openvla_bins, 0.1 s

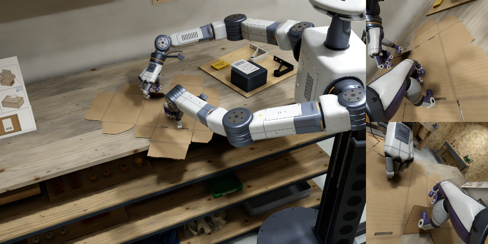R -130 -112 1933, -3 85 52, -48 44 -75, 30, tips 17 16 107, 16 77 108, 6 43 74, -10 40 66, -22 39 59. L -19 0 1848, 2 79 61, 14 60 -79, 29, tips 16 -16 107, 16 -78 107, 6 -44 74, -10 -40 67, -21 -39 60. Base. Camera 1121, -3 -79 -61

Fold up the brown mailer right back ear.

130 113 133 128 128 128 79 127 129 128 128 128 128 128 128 128 128 128 128 128 128 128 128 128 128 128 128 128 91 128 128 128 128 128 128 128 128 128 128 128 128 128 128 128 128 128 128
